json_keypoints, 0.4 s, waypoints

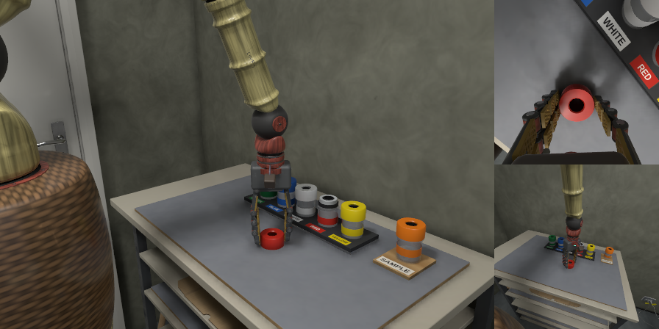R 574 -86 891, 0 0 -100, 76 -65 1, 58. Base. Camera -14 -751 1360, 58 75 -31, 78 -62 -3
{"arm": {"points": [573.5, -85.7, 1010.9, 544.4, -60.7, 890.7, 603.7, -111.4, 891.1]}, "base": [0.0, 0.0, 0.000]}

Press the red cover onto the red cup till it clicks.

{"arm": {"points": [574.9, -85.8, 1019.2, 550.3, -64.1, 898.8, 602.1, -108.7, 899.6]}, "base": [0.7, 0.6, 0.000]}
